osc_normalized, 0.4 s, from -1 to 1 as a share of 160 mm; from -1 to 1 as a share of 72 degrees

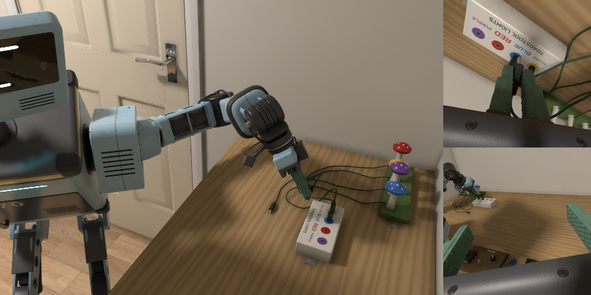R 405 -112 316, 23 97 -7, 97 -22 11, 110. L 282 670 109, 38 44 -82, -90 36 -23, 11. Base. Camera 921 326 685, -82 18 -55, 21 98 1

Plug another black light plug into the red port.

[0.000, 0.000, 0.000, 0.000, 0.000, 0.000, -1.00, 0.314, 0.117, -0.108, 0.244, 0.045, -0.195, 1.00, 0.000, 0.000, 0.000]
